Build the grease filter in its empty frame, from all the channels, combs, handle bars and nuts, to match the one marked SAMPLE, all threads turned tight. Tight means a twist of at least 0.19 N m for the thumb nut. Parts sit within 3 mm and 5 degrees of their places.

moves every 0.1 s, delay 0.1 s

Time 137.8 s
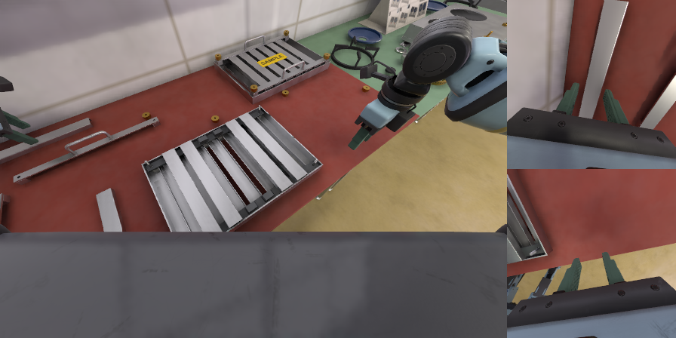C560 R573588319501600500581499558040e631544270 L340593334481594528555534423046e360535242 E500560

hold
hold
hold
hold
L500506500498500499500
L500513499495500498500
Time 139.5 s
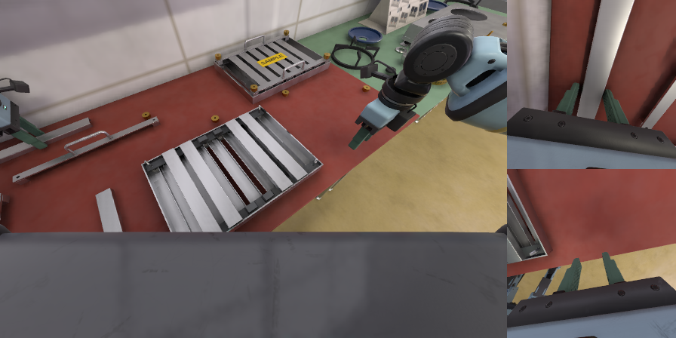C560 R573587319501600501581499558040e631544270 L339603335499600500558501419046e370536264 E500560

hold
hold
L500498500501500501500
L500494500504500503500
L500491500507500505500
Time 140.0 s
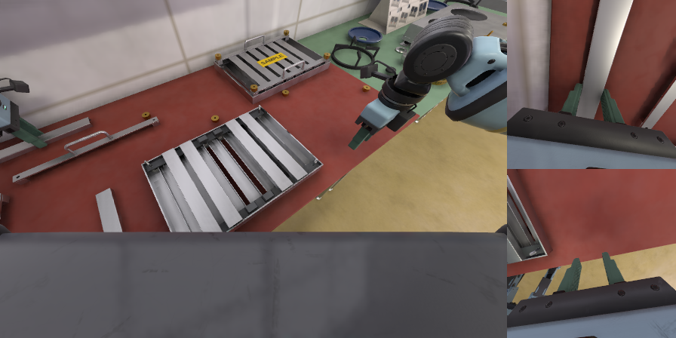C560 R573587319501600500581499558040e631544270 L339603335499600500558501419036e370536264 E500560

L500491499511500508500
L501487500514500509500
L502481500515500509500
L510474499514498509500
L522470496511494507500
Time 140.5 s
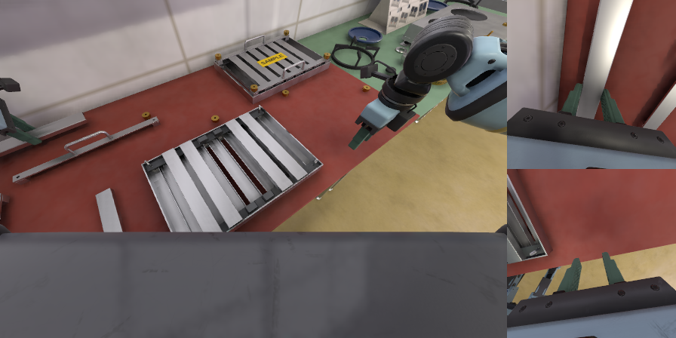C560 R573587319501600500581499558040e631544270 L339596335484596521556526422035e362534247 E500560

L534474493506490504500
L544487490501486500500
L551497489498484498500e503494507
L553501489496484497500e505490514
L553501489496484496500
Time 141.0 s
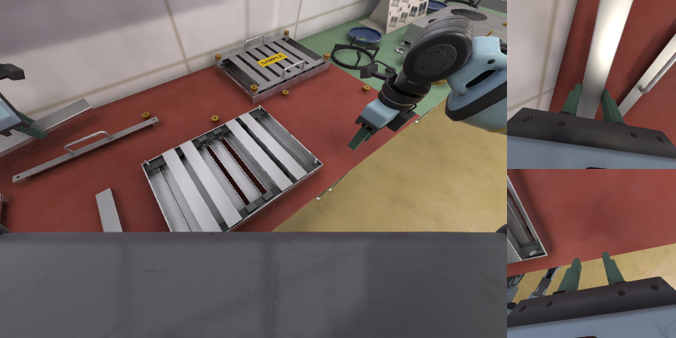C560 R573588319501600500581499558040e631544270 L358587330473593526569537438035e359533240 E500560

L553502488496483495500
L553501488497483495500
L554501489497484496500
L554501489497484496500
L554501489498483495500e513489525
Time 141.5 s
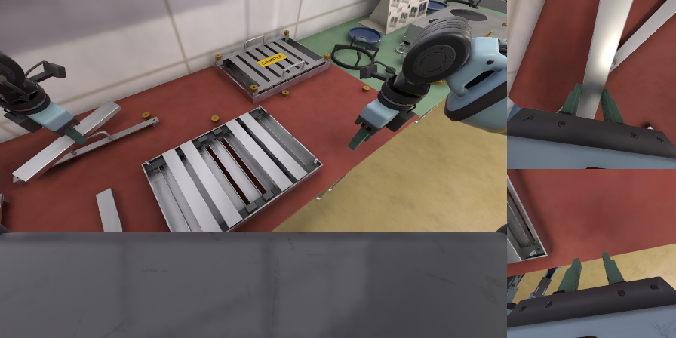C560 R573588319501600500581499558040e631544270 L387587324474596513587529460035e363529250 E500560

L553501489498483495500
L553500489499484495500
L553500489499484495500
L553500490499484495500e519491526
L554500490499483495500
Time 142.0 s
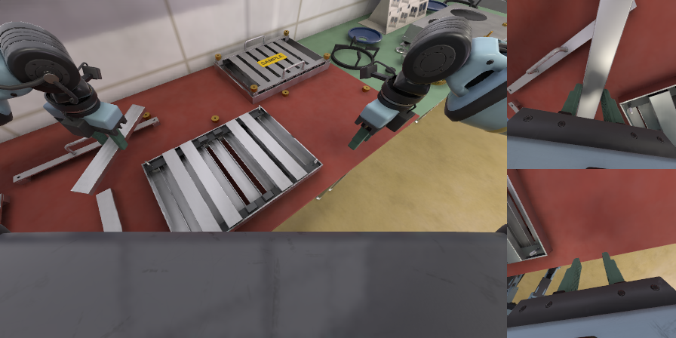C560 R573588319501600500581499558040e631544270 L415588318480598504597520488035e371525263 E500560

L554500490500483495500
L553500490500484495500
L553500490500484495500
L553500491501484495500e529493525
L554500491502484495500e531492524
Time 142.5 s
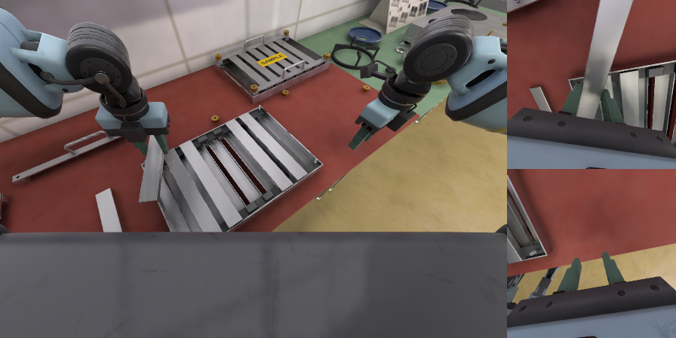C560 R573587319501600500581499558040e631544270 L444588312488599498597512519035e383522278 E500560

L553499491502483495500e533494523
L553500491501483495500
L551502492502484496500
L548507492502485496500
L537512494502489497500
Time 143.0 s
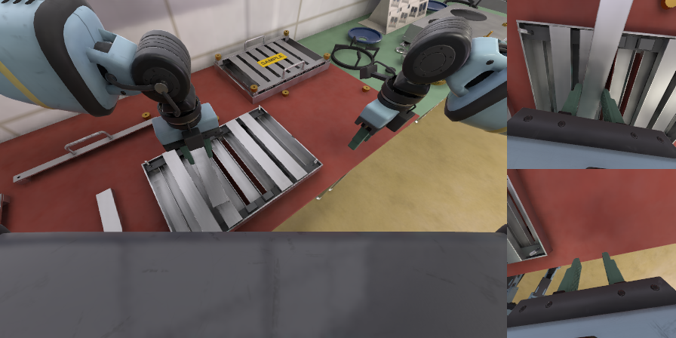C560 R573588319501600500581499558040e631544270 L473588308497600499588503548035e401519290 E500560

L519516497501495498500
L505514499500498499500
L500507500
hold
hold
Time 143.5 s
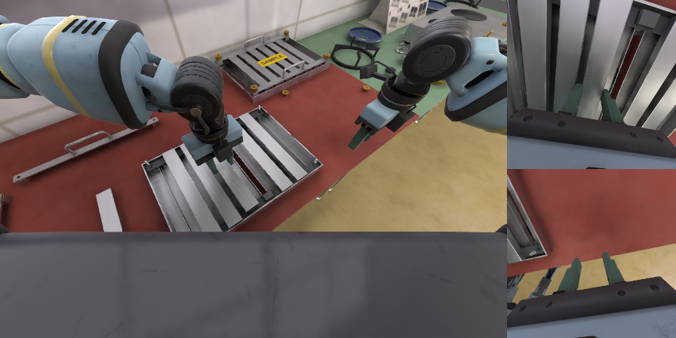C560 R573588319501600500581499558040e631544270 L484595306500600500582500557035e409523294 E500560

hold
hold
L500499500502501501500
L501498500503501501500
L501500500503500501500e505493500
L501503500502500502500e504495501
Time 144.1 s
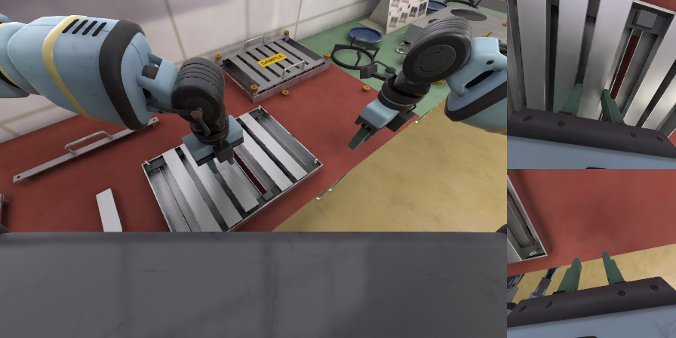C560 R573588319501600500581499558040e631544270 L484595306499600503583499556035e409522295 E500560

L502504498
L503502496
L502503496
L501502498500500499500
L500503500499500499500
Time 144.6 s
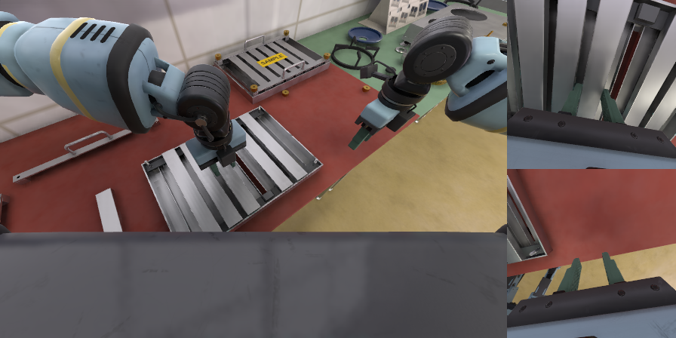C560 R573588319501600500581499558040e631544270 L485596305497600504583500556036e411521295 E500560

L500504500498500499500
L500504500499500499500
L500503501500500499510
L500502501500500500504
hold
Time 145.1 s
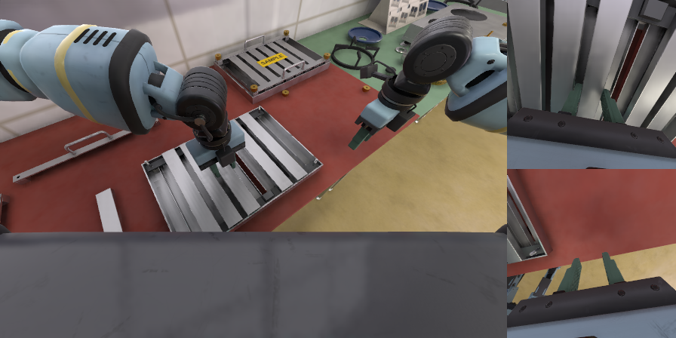C560 R573588319501600500581499558040e631544270 L485598305500600501582499557039e410523295 E500560

hold
L499499500
L499491500
L498482500
L490474497500502500500
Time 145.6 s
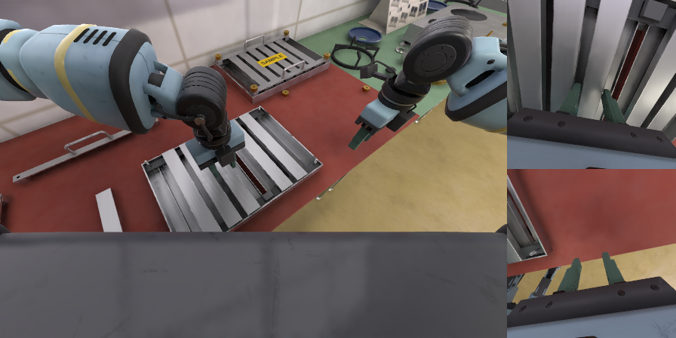C560 R573588319501600500581499558040e631544270 L484595305500600501582500557040e409521294 E500560

L478472495500505500500
L465481492500507500500
L454492489500509500503e458498474
L449498488499511500500e452502468
L449498488499511501500e453506465
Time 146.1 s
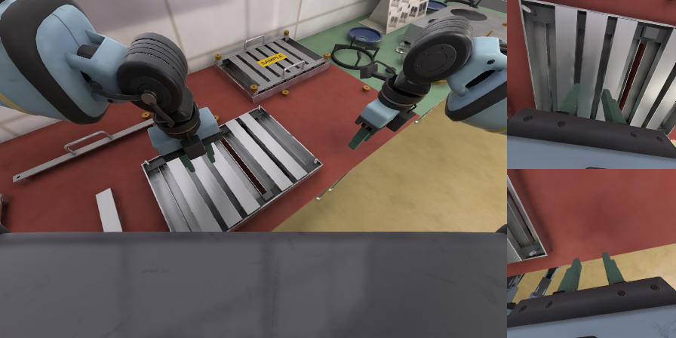C560 R573588319501600500581499558040e631544270 L470586302500600502588499548043e395518286 E500560

L449498488499511501500e457508462
L450498488500510501500
L450498488500510501500
L450498489499511501503
L451497490499510500500
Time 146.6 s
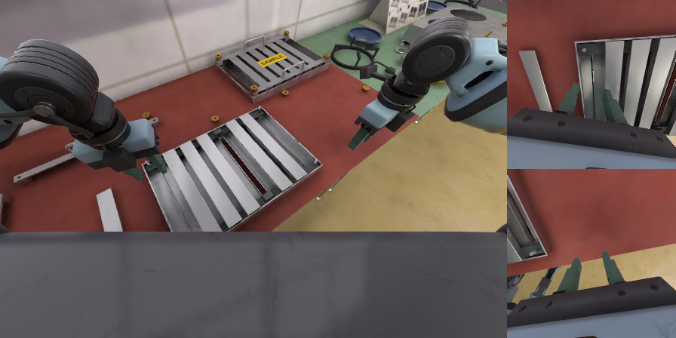C560 R573588320501600500581499558040e631544270 L442585295499600501596500530043e372524265 E500560

L455498490500509500500
L466499492500507501500
L477499495500505501500
L489499498
hold
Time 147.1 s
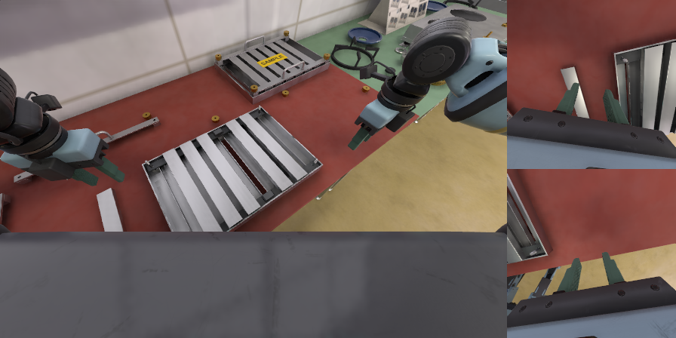C560 R573588320501600500581499558040e631544270 L421584291499600501599501514046e360532242 E500560

L500500500
hold
hold
B501497506
B502491515
B503484526
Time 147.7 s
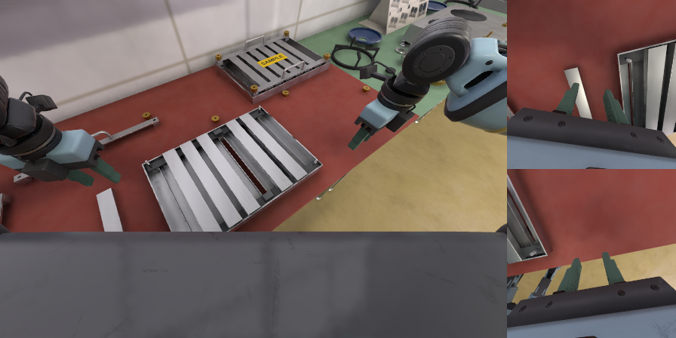C560 R573588320501600501581499558040e631544270 L420584291499600501599501514046e360532243 E500560

B505478536
B507473545
B508470551
B508467555
B508466557
